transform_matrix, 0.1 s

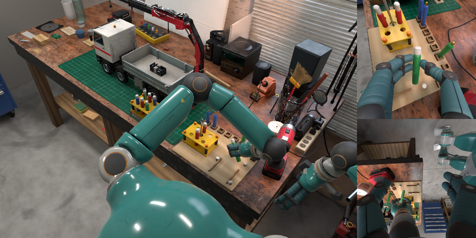R 361 -191 990, 4 33 -94, -99 12 0, 110, tips 0 -64 146, 12 63 147, -12 63 147. L 491 45 905, 36 62 -70, 87 -50 1, 11, tips 0 14 145, 12 -14 147, -12 -14 147. Base. Camera -227 -184 1735, 60 41 -69, 57 -82 0
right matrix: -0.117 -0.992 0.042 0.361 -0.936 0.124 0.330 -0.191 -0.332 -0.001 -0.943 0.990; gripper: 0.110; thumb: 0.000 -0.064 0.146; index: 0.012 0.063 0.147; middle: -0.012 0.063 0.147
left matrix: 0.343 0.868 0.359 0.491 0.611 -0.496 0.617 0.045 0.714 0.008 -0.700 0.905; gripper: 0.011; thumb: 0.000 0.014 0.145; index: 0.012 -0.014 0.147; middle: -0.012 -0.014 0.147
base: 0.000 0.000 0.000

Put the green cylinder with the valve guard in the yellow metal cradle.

right matrix: -0.116 -0.992 0.042 0.361 -0.936 0.124 0.330 -0.191 -0.333 -0.001 -0.943 0.990
left matrix: 0.334 0.819 0.467 0.495 0.490 -0.574 0.656 0.045 0.805 0.010 -0.593 0.908; gripper: 0.000; thumb: 0.000 0.008 0.143; index: 0.012 -0.008 0.145; middle: -0.012 -0.009 0.145
